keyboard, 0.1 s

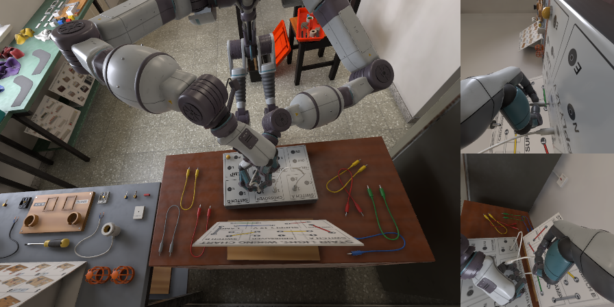R -5 545 262, 0 100 -1, 78 -1 -62, 0, tips 24 49 134, 28 65 136, 9 56 78. L -15 716 247, 16 50 -85, 94 18 28, 0, tips 22 -42 133, 28 -67 135, 9 -55 79. Base. Camera 799, -14 86 49, 99 16 0

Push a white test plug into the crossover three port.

L> f2 s1 i1 j1
